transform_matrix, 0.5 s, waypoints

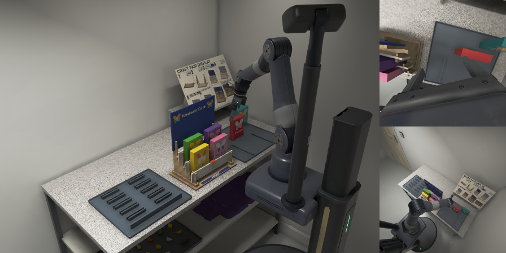R 502 -171 1008, 24 7 -97, 49 -87 6, 97. Base. Camera -543 1163 1821, 64 -62 -46, -70 -71 -2
matrix: 0.837 0.493 0.238 0.502 0.492 -0.868 0.067 -0.171 0.239 0.061 -0.969 1.008; gripper: 0.097
base: 0.000 0.000 0.000

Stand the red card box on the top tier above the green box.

matrix: 0.940 0.003 0.340 0.545 0.003 -1.000 -0.001 -0.274 0.340 0.002 -0.940 0.962; gripper: 0.110
